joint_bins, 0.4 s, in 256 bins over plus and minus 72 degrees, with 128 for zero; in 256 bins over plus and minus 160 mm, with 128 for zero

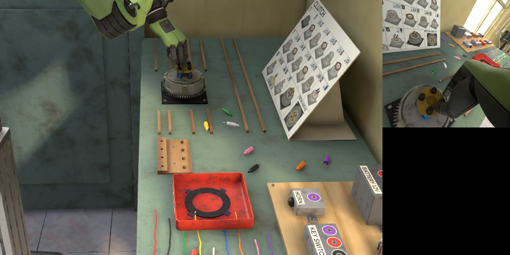R joints 5 34 82 -110 134, 347 -507 114, 8 -15 -99, -78 -63 4, 9, tips 22 29 125, 16 61 125, 7 44 74, -10 40 66. Torso joints 918. Base. Camera -1148 -604 814, 85 3 -53, 5 -100 3

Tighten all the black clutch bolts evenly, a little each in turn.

113 136 144 155 60 17 117 132 127 128 128 128 128 128 128 128 128 128 128 128 128 128
